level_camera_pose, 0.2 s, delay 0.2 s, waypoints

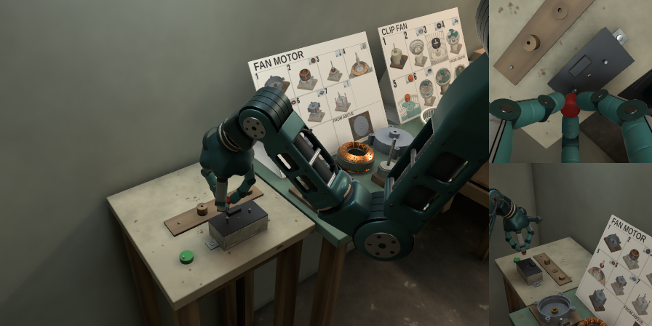R -40 497 586, -7 99 10, 76 11 -63, 14, tips 0 -15 151, 13 8 152, -13 8 152. Base. Camera 606, 0 57 82, 100 1 0
R490624396493599510576511437014t500500500i500500500m500500500 B500500500

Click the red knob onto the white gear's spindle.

R490631396494599509576511436000t500515492i480489487m520489487
